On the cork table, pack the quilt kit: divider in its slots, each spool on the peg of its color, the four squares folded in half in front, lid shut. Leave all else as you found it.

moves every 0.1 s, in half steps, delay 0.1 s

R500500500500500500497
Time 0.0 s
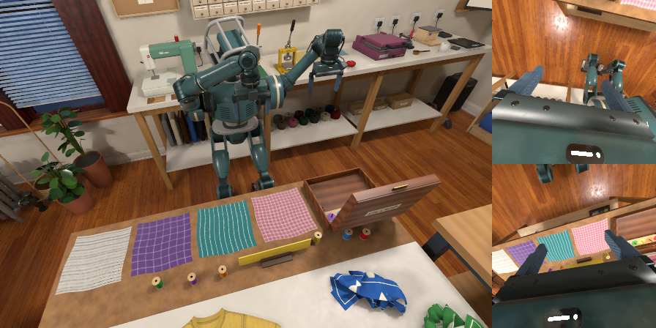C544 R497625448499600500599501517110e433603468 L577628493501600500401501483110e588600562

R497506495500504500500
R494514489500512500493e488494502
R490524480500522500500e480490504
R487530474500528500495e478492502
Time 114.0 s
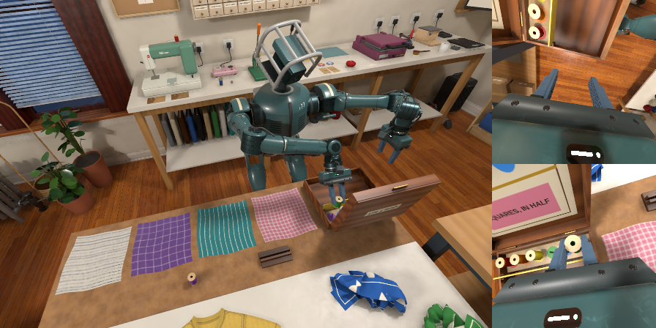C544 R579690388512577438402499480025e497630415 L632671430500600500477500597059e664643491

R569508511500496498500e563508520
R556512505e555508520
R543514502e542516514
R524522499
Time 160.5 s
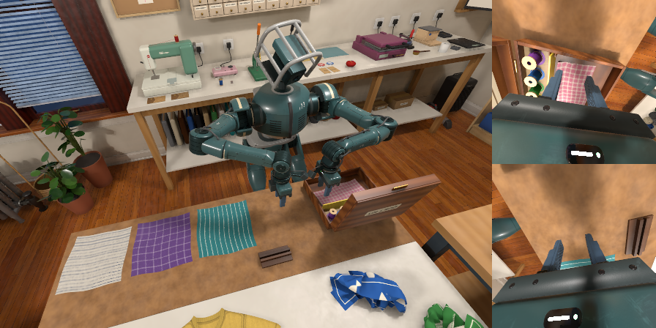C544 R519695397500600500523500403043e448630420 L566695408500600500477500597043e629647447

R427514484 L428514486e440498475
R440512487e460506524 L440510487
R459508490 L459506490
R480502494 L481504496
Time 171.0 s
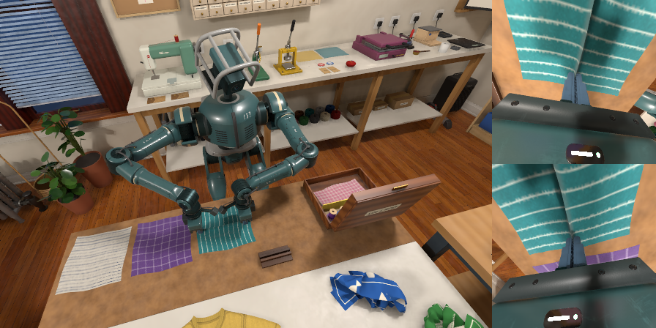C544 R437718380500600500519501402002e372641411 L484718389500600500482500598002e549658425

R500466500e497480505 L500466500e499474496
R500464500 L500464500
R500462500 L500464500
R500454500 L500456500502500500500
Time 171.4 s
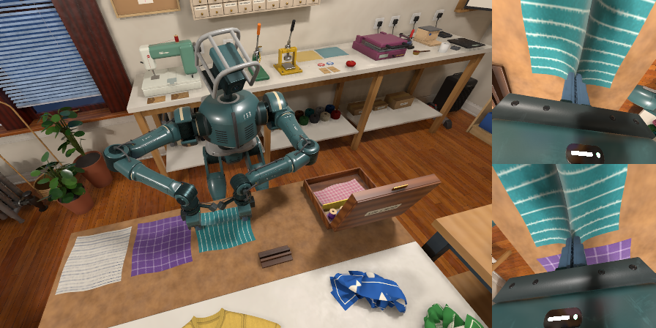C544 R437710380500600500519500402002e371638412 L484710388500600500482500598002e549654425

R500448500 L500446500
R500444502 L498442500
R500442502 L498442500
R500442500 L498442500
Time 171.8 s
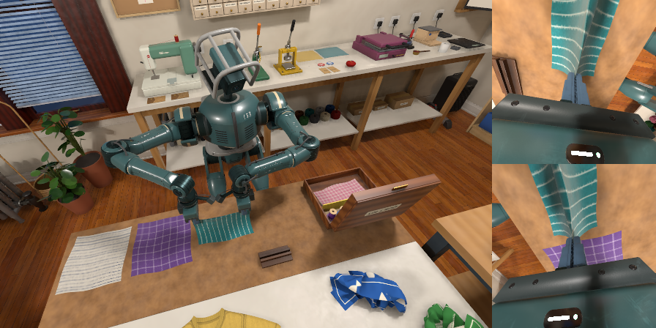C544 R437698380500600500519500402002e370634414 L484698388500600500482500598002e549649425

R500444500e500474508 L500444502
R504444507 L504444507
R511446516 L509446515
R523458532 L521456533500498500500e527472511
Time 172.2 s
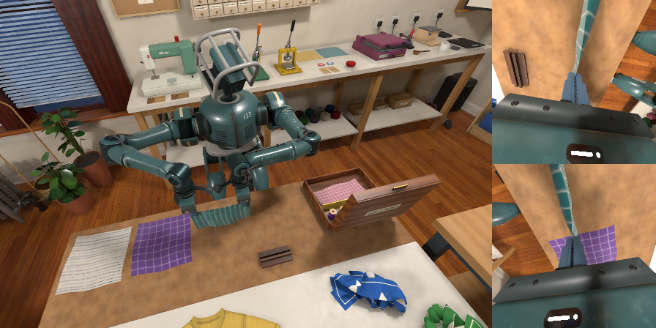C544 R437686381500600500519500402002e370629415 L485686389500600500482500598002e548643425

R534470546500498500500 L532470549
R540482555 L538480558500498500500
R540490559500496500500 L541488561502496498500e556482526
R543494561 L543492563e557472531
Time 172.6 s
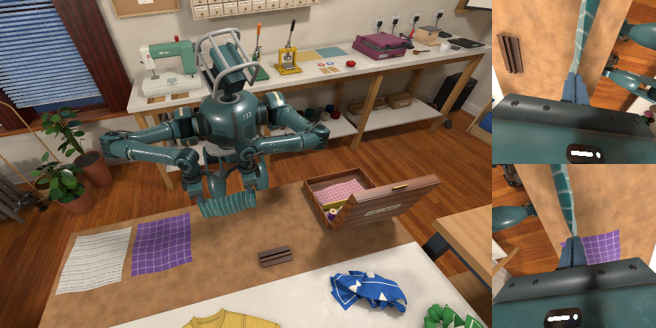C544 R444680392499600500520500402002e373625415 L492679400500600500480501598002e557639429

R545494560500498500500 L542494565502498500500e553478532
R544494558500498500500 L543494563502498500500
R546496556 L544494558502496500500
R551498553502498500500e544472487 L550494555
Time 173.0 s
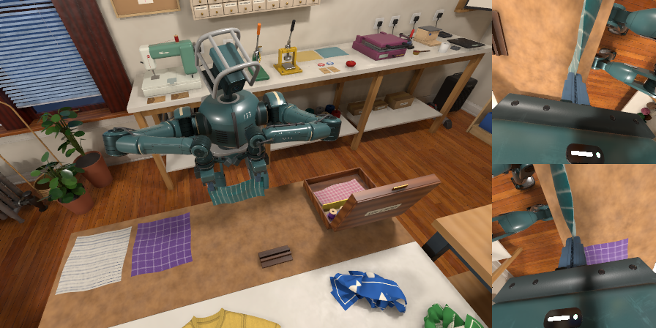C544 R454678405499600499522499402002e378621413 L501678414501600500478500598002e569634436

R554498548 L555496550
R558498546500498500500 L560498545
R561500541 L561500539
R566502534 L564502534
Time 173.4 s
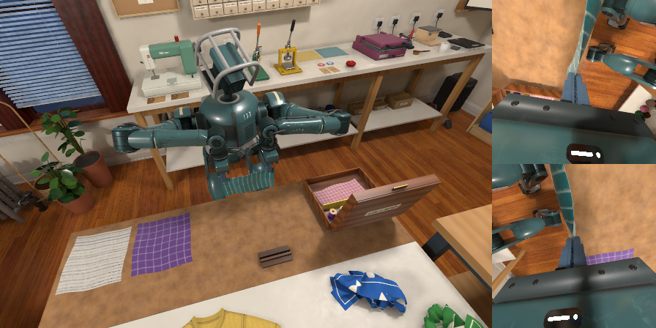C544 R466678415499600499523499403002e390615410 L513677425501600500477500597002e581635445

R567504529 L565502530
R567504527 L567502527
R566504526 L568504525
R566504526e571488500 L568504525e543510573
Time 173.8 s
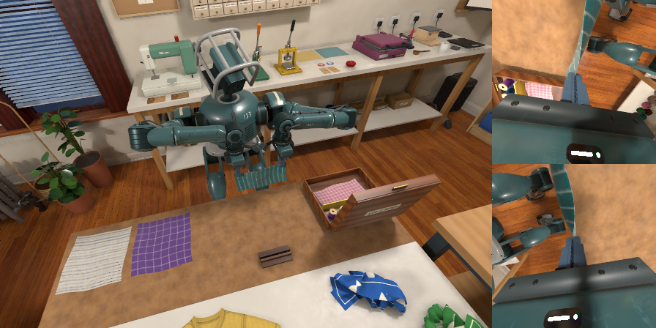C544 R481679422499600499523500403002e406613407 L527678432501600501477500597002e593639458

R566504526e570488504 L566502526
R566504526 L566502526
R564504524 L564504526
R553504520 L553502520
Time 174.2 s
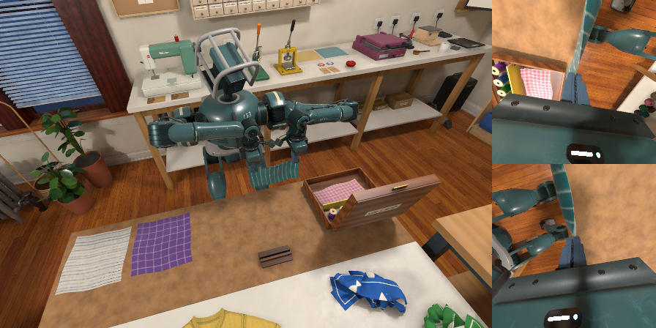C544 R495680428499600499523500403002e423611407 L542678438501600501477500597002e601641475

R536502515 L538500515
R518502507 L520500506
hold
R500500500 L500500500
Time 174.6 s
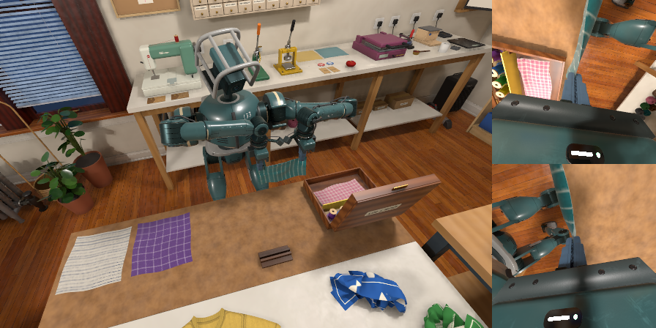C544 R502680430499600499523500403002e432611409 L549678440501600501477500597002e604644485

L500500500500498500500
hold
hold
hold
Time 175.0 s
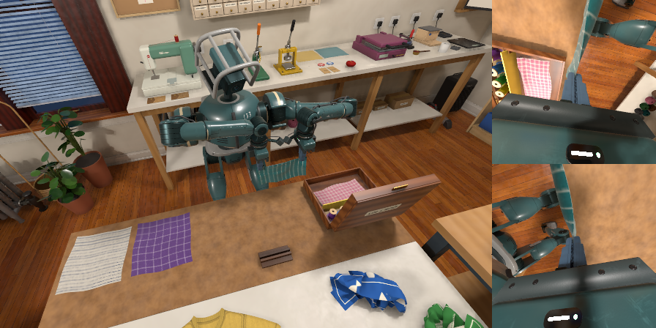C544 R502680430499600499523499403002e432611409 L549678440501600501477500597002e604644485

hold
L498500500
R498500498
hold
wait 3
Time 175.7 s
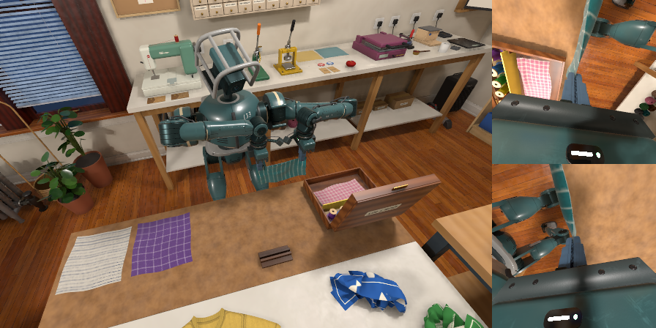C544 R502680430499600499523499403002e431611409 L549678440501600501477500597002e604644485

hold
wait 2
B500502500
B500507500
B500513500
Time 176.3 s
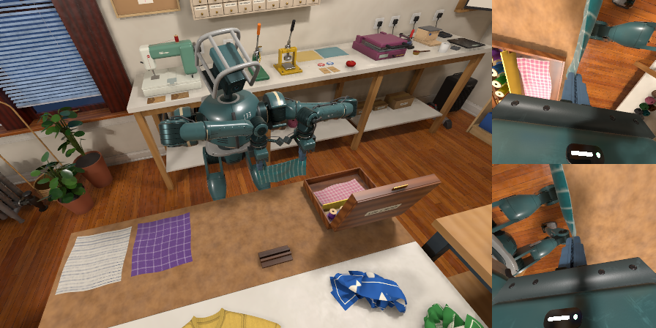C544 R502680430499600499523499403002e432611409 L549678441501600501477500597002e604644485

B500517500
B500521500
B500525500
B500528500
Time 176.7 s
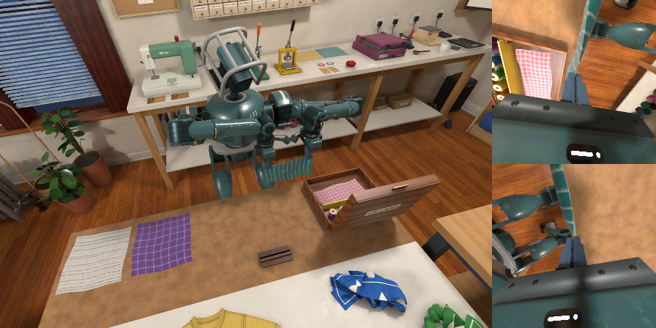C544 R510680432499600499523500403002e438611410 L557678442501600501477500597002e611644486

B500531501
B500533501
B499535500
B499537500
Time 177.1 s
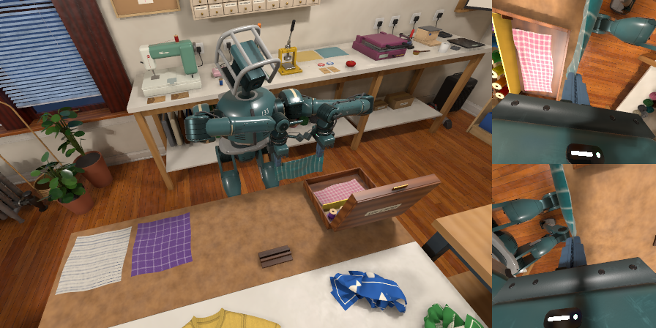C544 R524680435499600499523500403002e452611413 L571678446501600501476500597002e624644490

L500500500 B500538500
B500537500
R500500500 B500536500
B500535500
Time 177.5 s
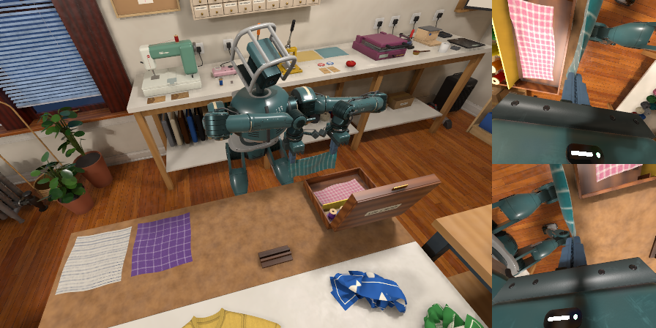C544 R540680439499600499523500403002e468611417 L587679450501600501476500597002e640644493

B500533500
B500531500
B500527501
B500524501
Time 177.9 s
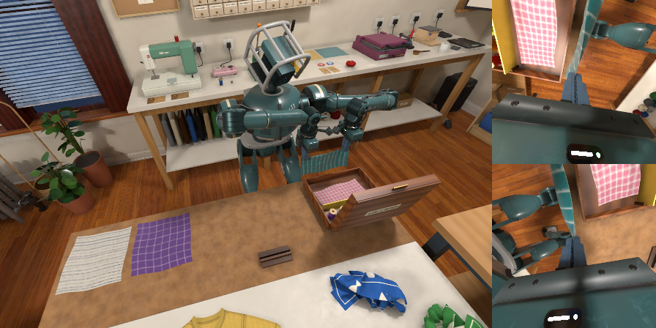C544 R554680443499600499523499403002e482611421 L601679453501600501476500597002e655644497

B500520500
B500516500
B500512500
B500507500
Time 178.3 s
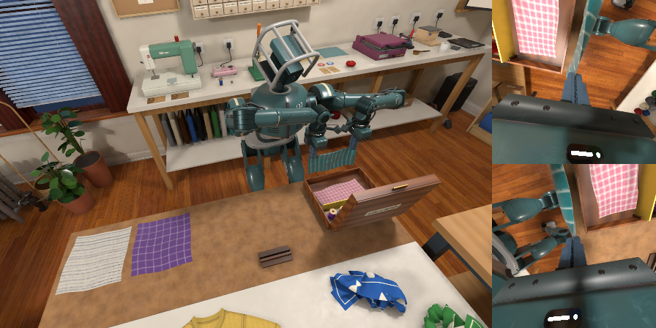C544 R562680445499600499524499403002e491611423 L609679455501600501476500597002e663644499

hold
hold
hold
hold
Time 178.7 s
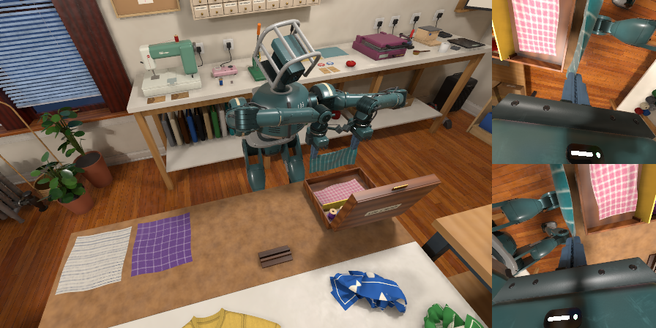C544 R563680445499600499523499403002e493611423 L610678455501600501476500597002e665644500

hold
R500506498 L500506500
R500512498 L502514498
R502518498 L504522497
R501522496 L504526497
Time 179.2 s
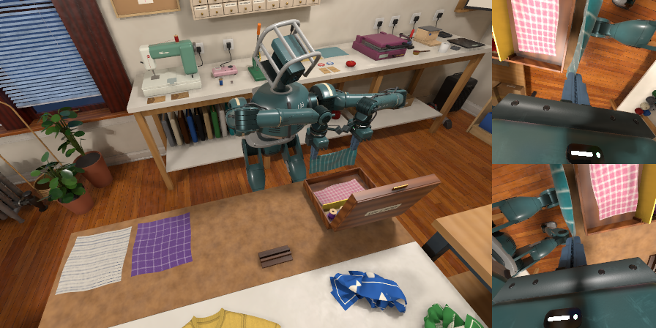C544 R563681445499600499523500403002e493611423 L610680455501600501476500597002e665644500

R500522492 L503530495498500500500
R502522489502500500500 L504528489
R506518478 L506520480
R508516468 L506516470
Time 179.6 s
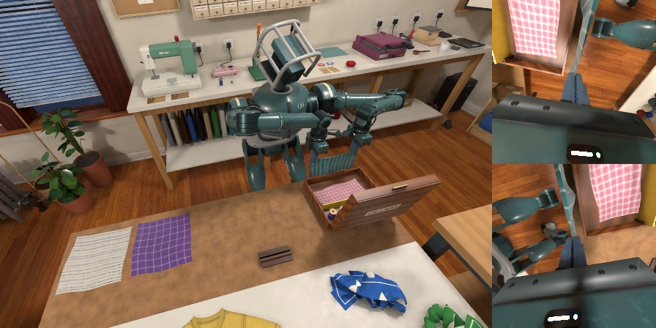C544 R563686443499600500524500403002e494614421 L611686454501600500476500597002e666646501

R507512464 L507514466
R507510466 L509512465
R507512466 L507512466
R507516466 L507514466
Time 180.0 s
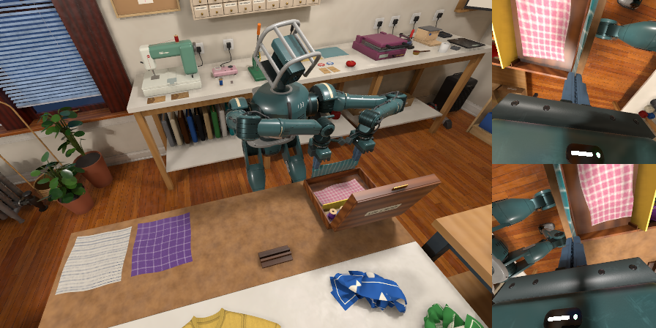C544 R565689436499600500524501403002e494617420 L612689447501600500476500597002e665648497

R508520468 L506520468
R507524472 L507526472
R507528474 L507528474
R506530476 L506528476
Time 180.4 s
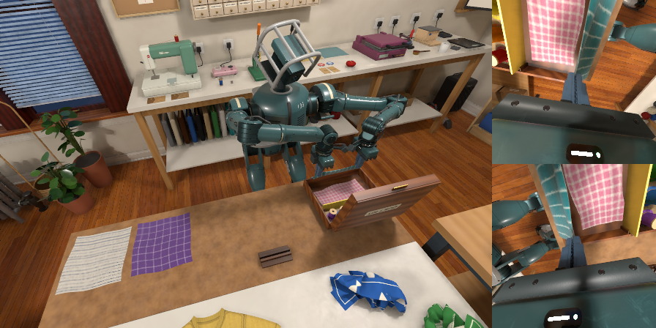C544 R567693429499600500524501403002e494621418 L614694440501600500476500597002e664649493

R506530476 L506530476
R506530476 L506530476
R506528476 L506530476
R504528479 L506528478
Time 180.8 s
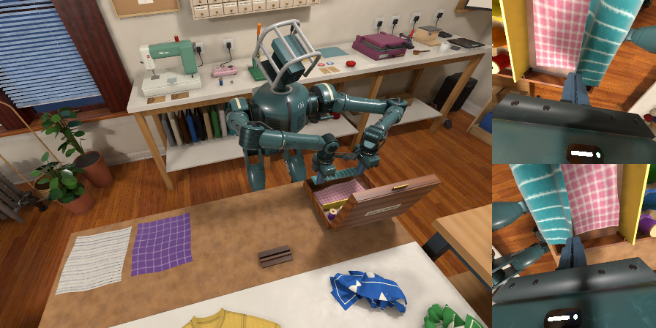C544 R568700424499600500524500403002e496626417 L615700434501600500476500597002e663652490

R504528479 L504528481e496500489
R504528481 L504528481e496500489
R504528481e508512498 L504526481e496508489
R504526481 L504526481
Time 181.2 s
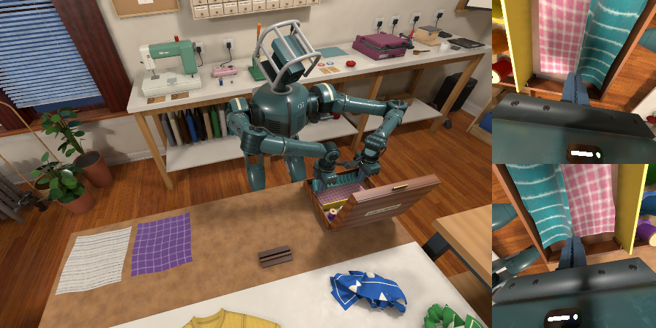C544 R569706419499600500524500403002e497630416 L616706430501600500477500597002e662653488

R506522478 L506522478
R504520479 L504518479
R504514477 L506512478
R506508476 L506508478
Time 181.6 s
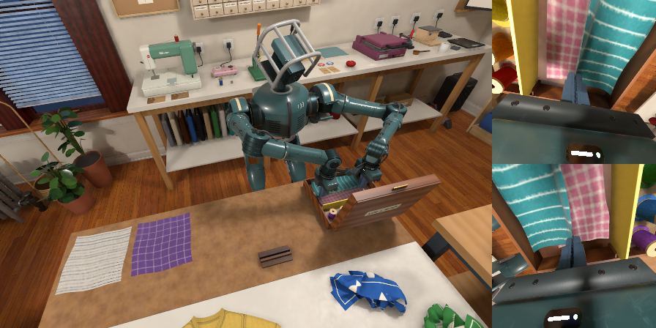C544 R570711415499600500524501403002e499633415 L617711425501600500476500597002e661655485

R506504478 L504506479
R504504479 L504506479
R504504479 L506506478
R504506479 L506504478
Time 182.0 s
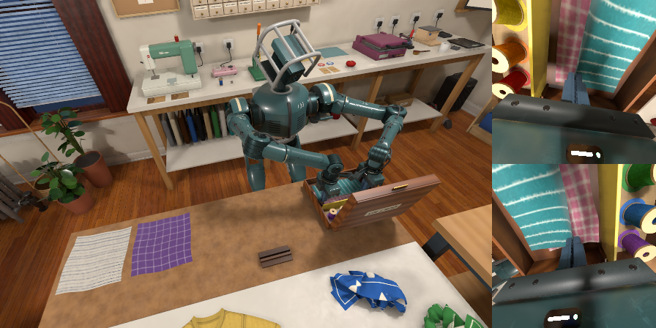C544 R571713410499600500524500403002e500635415 L619713420501600500476500597002e660656482

R505504483 L505502483
R504502487 L502502487500500500500
L501502494
hold
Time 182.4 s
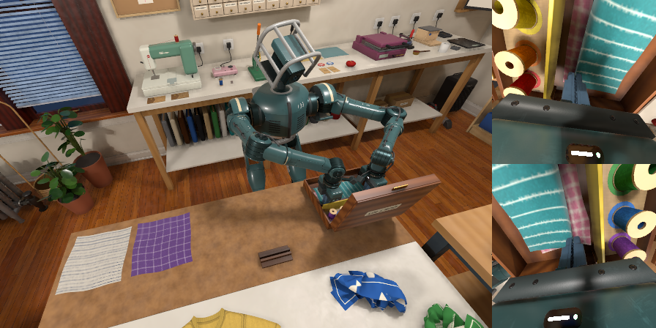C544 R572714406499600500524500403002e501637415 L620714417501600500476500597002e659656480

R500500500
hold
R500500498500500500522 L500500500500500500522
hold
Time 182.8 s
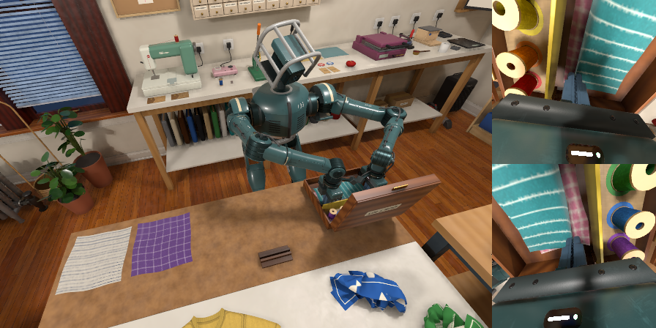C544 R572714406499600500524500403002e501637415 L620714416501600500477500597003e658656480

R500500500
hold
hold
hold
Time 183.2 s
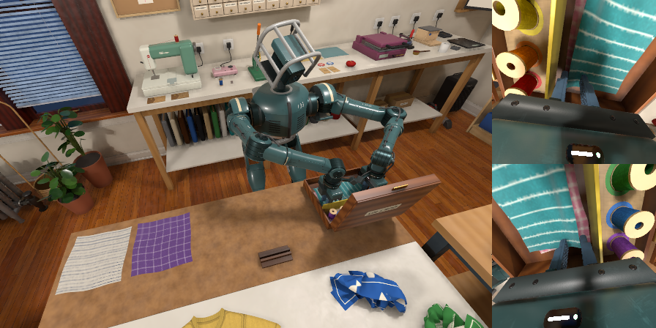C544 R572714405499600500524500403024e501637415 L620714416501600500477500597024e658656480

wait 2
R500494500 L500494500
R500486502 L500486500
R500478502 L500478500
R500474500 L500474500
R500474500 L500472500
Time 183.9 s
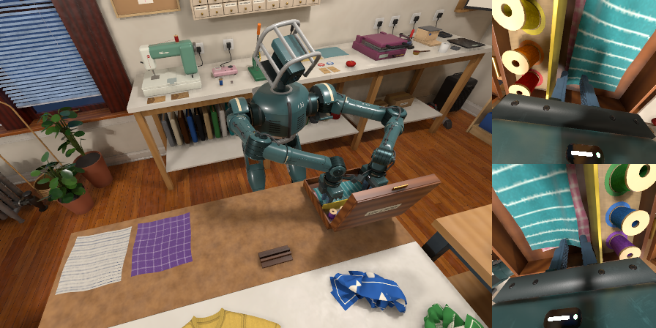C544 R572711406499600500524500403024e501636415 L620711416501600500477500597024e659656480

R500472502500500500505 L500470500500500500505
R499464504 L498464502
R497456507500500500509 L497456507500500500511
R498450509 L498450509
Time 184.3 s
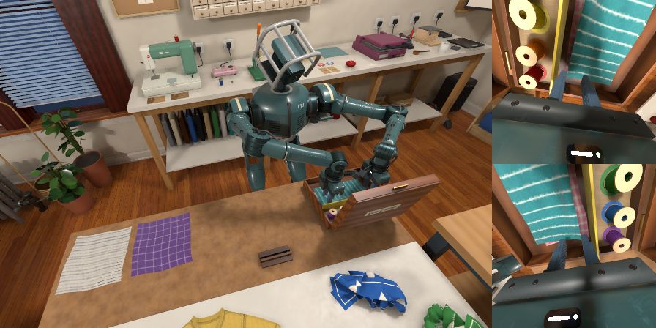C544 R572704406499600500524500403029e500632416 L620704417501600500477500597029e659653480

R498448511500500500504e496486501 L498450509502500502504e500476502
R500458508e495474507 L499458506
R499472504 L499470504500500500500
R498484502 L499484504
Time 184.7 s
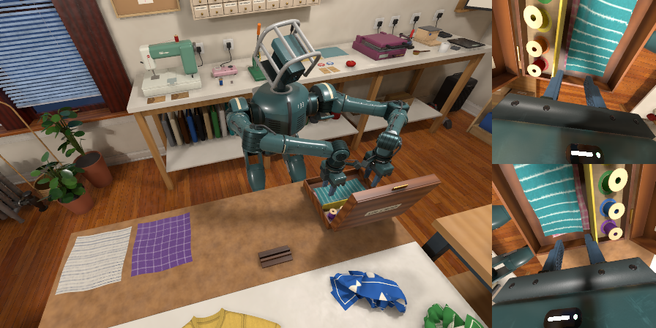C544 R572694408500600500524500403041e498627417 L619694418500600500477500597041e659649480

hold
R500500500
hold
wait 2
R481500496 L481500496
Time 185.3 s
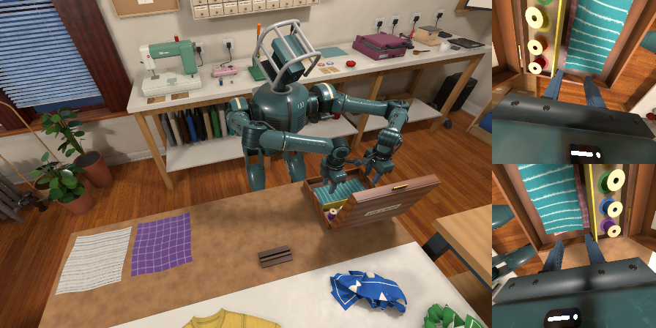C544 R572692408500600500524500403041e498625417 L619692419500600500477500597041e659648480

R460502492 L460502492
R438502486 L436502488
R424502485 L422502487500502500503
R417500484 L414502487
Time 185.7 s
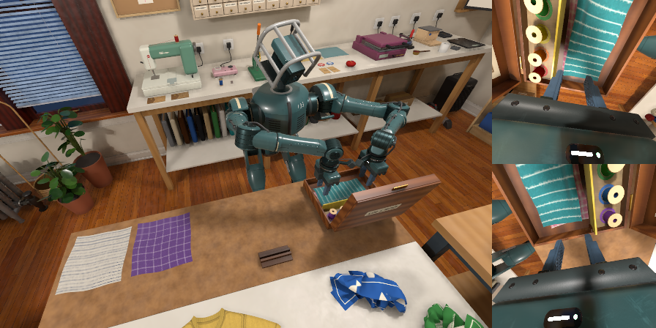C544 R564692407500600500524500403041e490625416 L611692417500600500476500597041e656648475

R415502482500500500503 L413504485e458492445
R415502482 L413504485
R415502484 L413504485
R415504482e423500513 L413506485500500500500
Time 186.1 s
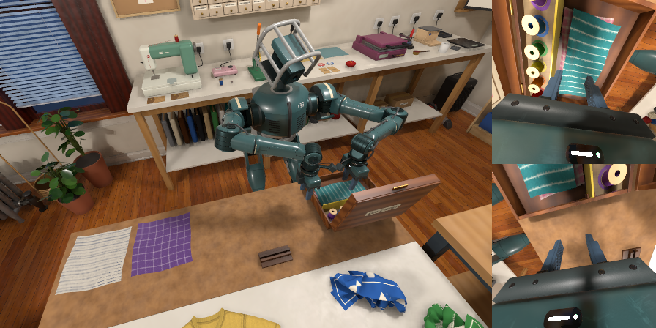C544 R545692403500600500524500403044e472624415 L592693414501600500477500597044e647647462

R417506482e428500516 L417506484
R419508483 L419508483
R421510483 L422510485
R423512483 L424514485
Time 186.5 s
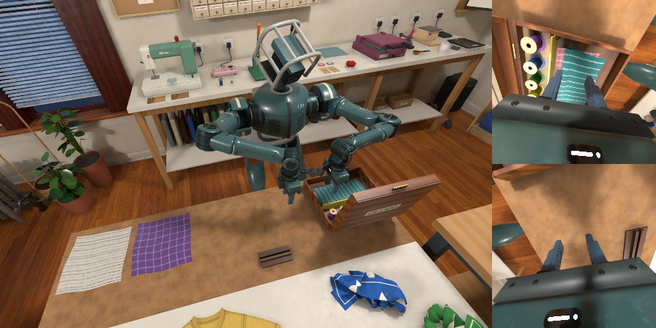C544 R527694399500600500524500403044e455625418 L573694410501600500477500597044e634648451

R423514483 L424514485
R425514482 L425514484
R427514482 L425514484e438498474
R440512485 L440512485
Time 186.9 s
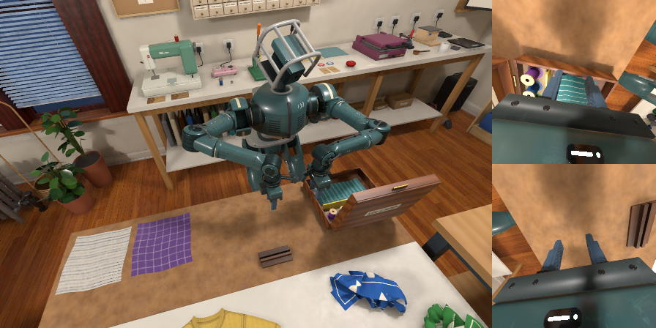C544 R510696395500600500524500403044e441629423 L557697406501600501477500597044e620649443

R457508490 L457508490
R479504496 L479504496
R494500499
L500500500
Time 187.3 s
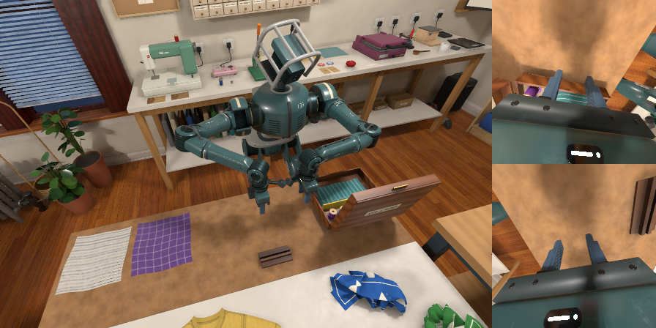C544 R500698393500600500524500403044e434631427 L547699404501600500477500597044e612649440

hold
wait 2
R502500500
hold
hold
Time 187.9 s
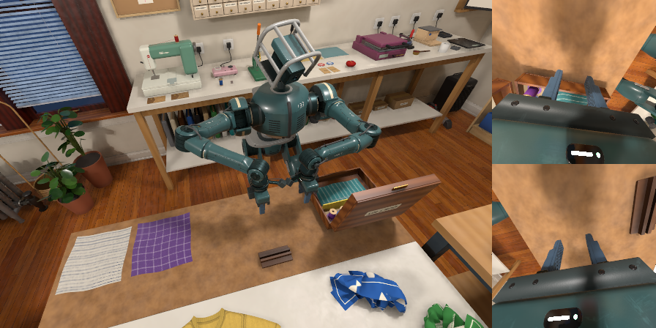C544 R501698393500600500524500403044e434631426 L547699404500600500477500597044e612649440

hold
B500499500
B500497500
R500500500 B500495500
B500492500
B500489500
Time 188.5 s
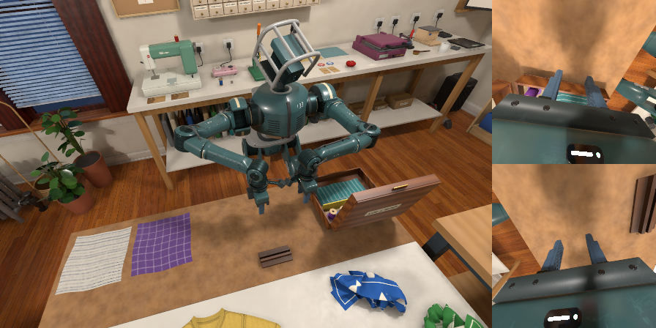C544 R500698392500600500524500403044e433631426 L546699404500600500477500597044e611649440

B500487500
B500485500
B500482500
B500479500
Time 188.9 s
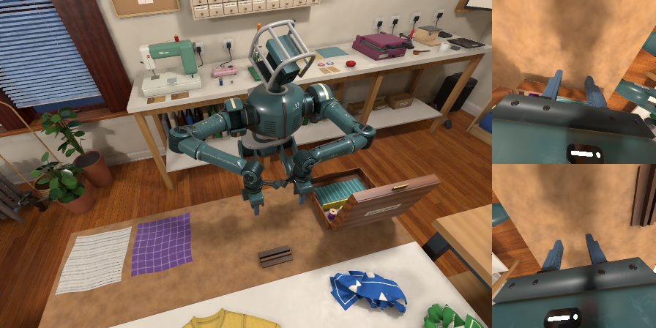C544 R494698391500600500524500403044e428631425 L541699402500600500477500597044e605649438

B500477500
B500475500
B500473500
B500472500
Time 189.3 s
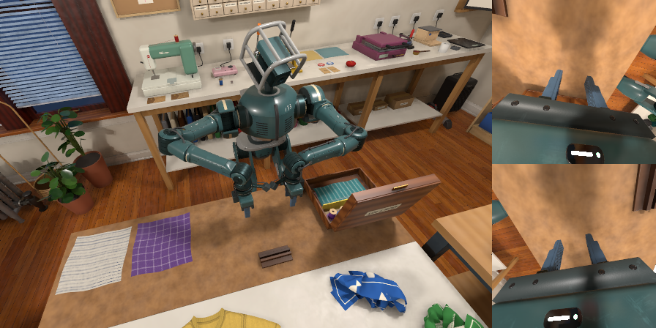C544 R485698389500600500524500403044e418631423 L531699400500600500477500597044e595649436

B500470500
B500468500
B500466500
B500465500
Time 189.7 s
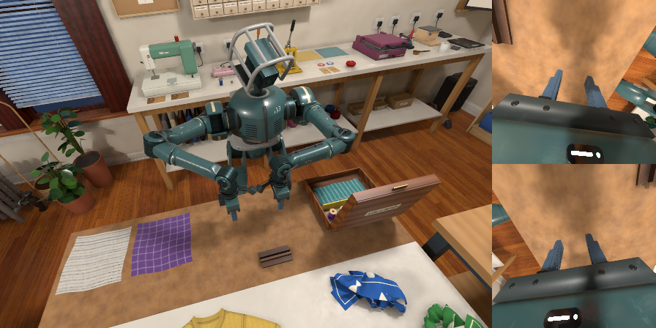C544 R472698386500600500524500403044e405631420 L518699397500600500477500597044e583649433

B500464500
B501463500
B501462500
B500461500
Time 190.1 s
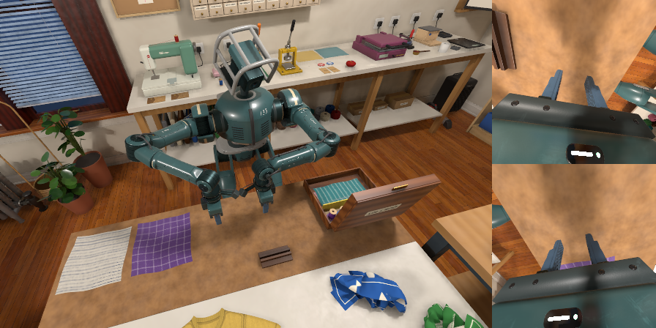C544 R456698382500600500524500403044e390631416 L502699393501600500477500597044e567649429

B500461500
B500461500
B500461500
B500461500
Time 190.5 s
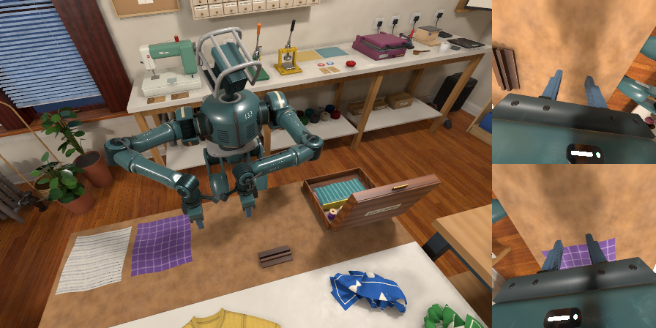C544 R439698378500600500524500403044e373631412 L486699389500600500477500597044e550649425

B500461500
B500461500
B500461500
B500462500
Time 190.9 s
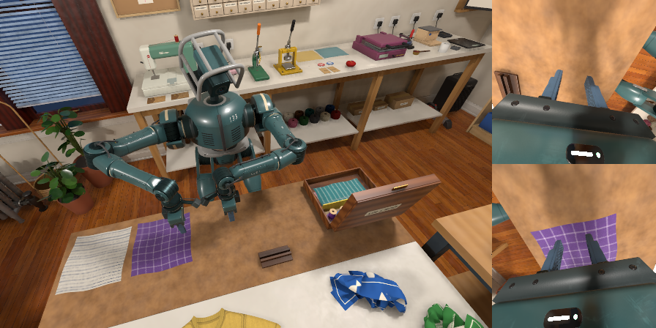C544 R423698374500600500524500403044e356631408 L469699385501600500477500597044e534649421

B500464500
B500466500
B500467500
B500468500
